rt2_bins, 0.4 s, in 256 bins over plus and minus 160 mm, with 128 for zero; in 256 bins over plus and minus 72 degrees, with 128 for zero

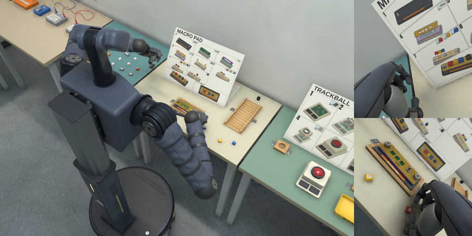R 375 -198 11, 0 0 -100, 97 24 0, 13, tips 17 27 105, 17 67 106, 6 43 73, -10 40 65, -21 39 59. L 537 189 113, 1 0 -100, -99 -15 -1, 17, tips 17 -24 106, 17 -70 108, 6 -43 74, -10 -40 66, -21 -39 59. Base. Camera -413 -671 1236, 50 37 -78, 59 -80 -1

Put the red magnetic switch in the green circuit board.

0 128 128 122 128 128 128 220 128 130 129 128 127 129 129 128 128 128 128 129 128 128 129 128 128 128 128 128 128 209 128 128 128 128 128 128 128 128 128 128 128 128 128 128 128 128 128 128
